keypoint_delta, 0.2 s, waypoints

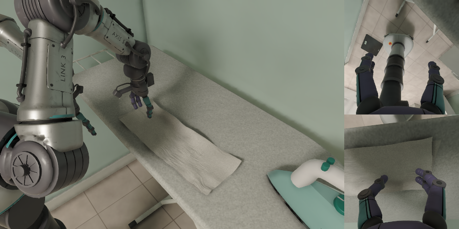R -106 471 558, 1 100 -1, -62 1 79, 44, tips 0 -28 96, 8 27 97, -8 27 97. L -276 477 503, 0 100 0, 94 0 -35, 83, tips 0 50 96, 8 -49 97, -8 -49 97. Camera 1404, -4 66 75, 100 6 0

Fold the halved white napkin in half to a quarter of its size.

R476500527502501499497500506t500500500i500500500m500500500 L500500500
